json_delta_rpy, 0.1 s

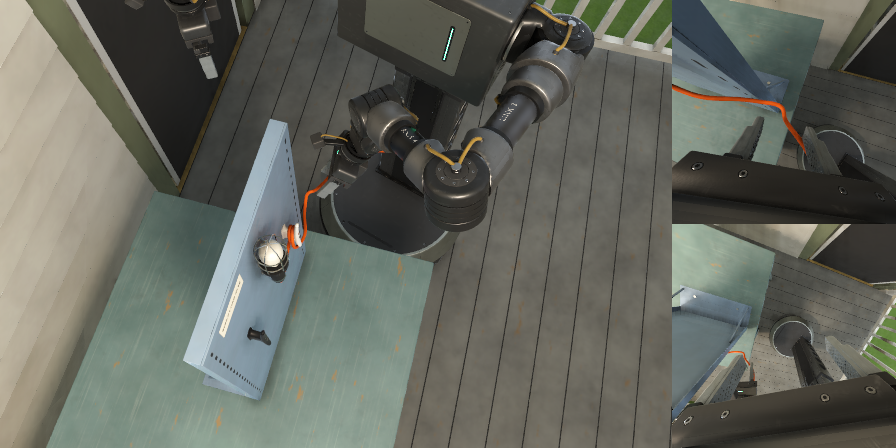R 400 -301 1355, -5 -2 -100, -67 -74 5, 110. L 408 -36 1078, 34 -33 -88, -90 -39 -20, 55. Camera 861 269 2233, -31 -19 -93, -53 85 0

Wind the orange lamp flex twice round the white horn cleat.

{"left": {"position": {"x": 7.7, "y": 14.4, "z": 9.4}}}
